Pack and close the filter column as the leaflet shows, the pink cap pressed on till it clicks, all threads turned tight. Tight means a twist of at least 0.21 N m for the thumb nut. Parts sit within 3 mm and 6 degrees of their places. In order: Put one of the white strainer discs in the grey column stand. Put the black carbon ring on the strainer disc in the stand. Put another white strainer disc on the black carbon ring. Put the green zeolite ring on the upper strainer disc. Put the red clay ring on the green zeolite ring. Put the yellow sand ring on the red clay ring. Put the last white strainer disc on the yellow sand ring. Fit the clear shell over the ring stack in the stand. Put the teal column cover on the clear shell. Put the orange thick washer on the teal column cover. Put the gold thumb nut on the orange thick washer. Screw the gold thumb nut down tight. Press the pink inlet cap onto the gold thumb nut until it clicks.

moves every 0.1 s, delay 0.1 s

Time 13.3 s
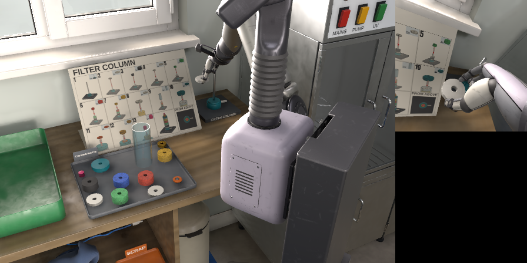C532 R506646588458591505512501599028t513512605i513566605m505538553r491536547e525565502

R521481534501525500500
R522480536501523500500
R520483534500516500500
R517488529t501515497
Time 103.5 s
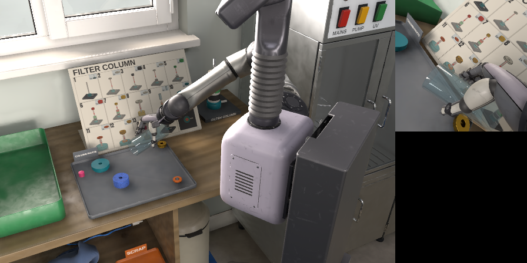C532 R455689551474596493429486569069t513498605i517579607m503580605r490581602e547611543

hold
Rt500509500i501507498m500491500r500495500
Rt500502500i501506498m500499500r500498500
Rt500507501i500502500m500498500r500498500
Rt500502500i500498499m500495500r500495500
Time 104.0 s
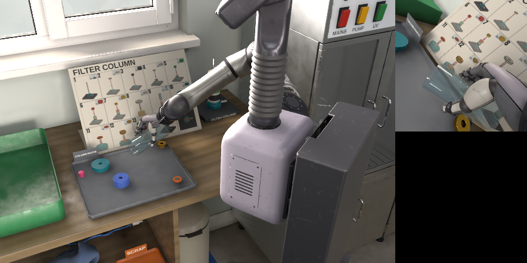C532 R455689551474596493429486569064t513503605i518582607m504577605r490578602e547611543

Rt500501499i500494499m500495500
Rt500495499i500493499m500495500r500495500
Rt500494499i500492499m500501500r500496500
Rt500504500i500502500m500498500r500499500
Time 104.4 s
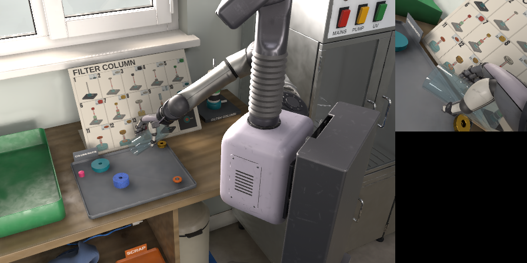C532 R455689551474596493429486569059t513501605i517574606m504573605r490572602e547611543

Rt500514500i500499501m500496500r500499500
Rt501520499i500496500m500493499r500498500
Ri500494500r500497500
Rt500515499i500495500m500491499r500496500
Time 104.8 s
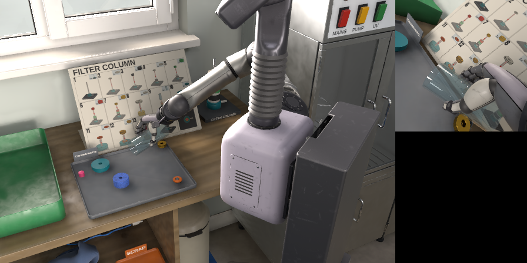C532 R455689551474596493429486569053t513507605i517573606m503572605r490572602e547611543

R500498499i500495500
R500493499
R501485497
R502476496e509487498
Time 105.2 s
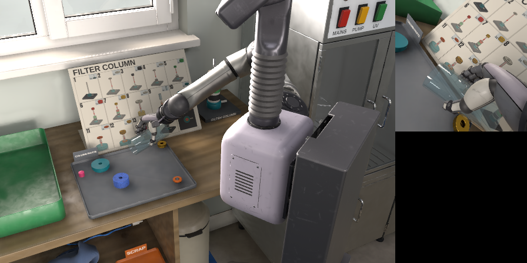C532 R455687551474596493429486569053t514507605i517572606m503572606r489571602e547610543

R503472493e512487498
R504471492
R504477493t499516499
R502486495
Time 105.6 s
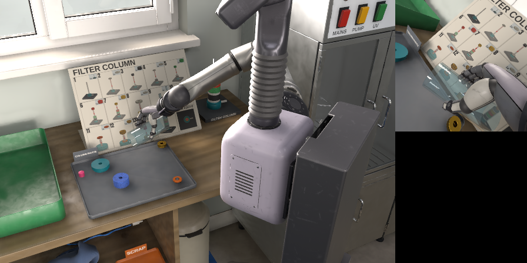C532 R456677548474596493429486569053t514507605i517572606m503571606r489571602e551606542

hold
hold
hold
R506492504501500499500t498516498
R512481509503500497500
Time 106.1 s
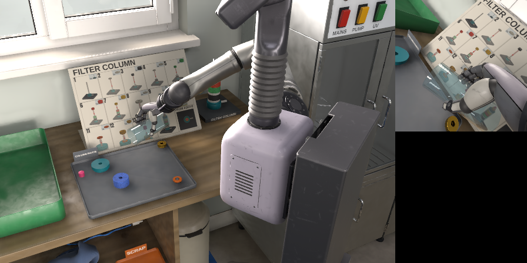C532 R456676548474596493429486569053t514507605i517572606m503571606r489571602e552604541

R519468517507500493500
R522459523511500490500e521478492
R524454527514500487500e521478491
R524453529515500484500
